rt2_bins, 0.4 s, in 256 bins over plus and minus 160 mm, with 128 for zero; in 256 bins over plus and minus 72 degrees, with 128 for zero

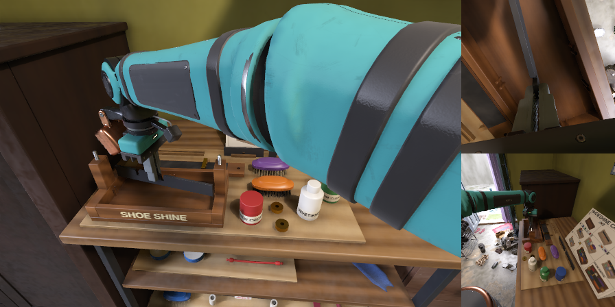R 433 704 895, 0 0 -100, -100 -8 0, 5. Camera 98 366 1245, 77 32 -55, 38 -92 -1

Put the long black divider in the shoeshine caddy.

0 125 130 125 128 128 150 255
